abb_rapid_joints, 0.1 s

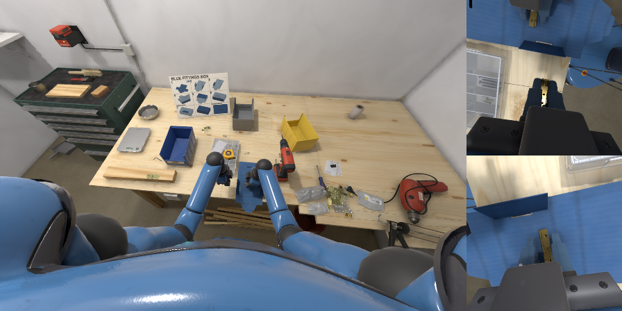R joints -16 10 80 14 -85 -74, 479 -46 827, 0 24 -97, 100 -1 0, 25. L joints -15 3 102 11 -102 -73, 441 75 902, 0 -20 -98, -100 1 0, 12. Torso joints 771. Base. Camera 101 7 1684, 55 6 -83, 10 -99 0
T_ROB_R: MoveAbsJ [-16.2,9.5,80.0,13.6,-85.4,-73.9], vmax, fine, tool0;
T_ROB_R: g_MoveTo 24.9;
T_ROB_L: MoveAbsJ [-15.0,3.3,101.7,11.2,-101.8,-72.7], vmax, fine, tool0;
T_ROB_L: g_MoveTo 12.0;
Set_torso [771.0];
Set_base [0.0,0.0,0.0];

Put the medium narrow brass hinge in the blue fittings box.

T_ROB_R: MoveAbsJ [-16.1,9.5,81.2,13.5,-86.5,-73.7], vmax, fine, tool0;
T_ROB_L: g_MoveTo 8.4;
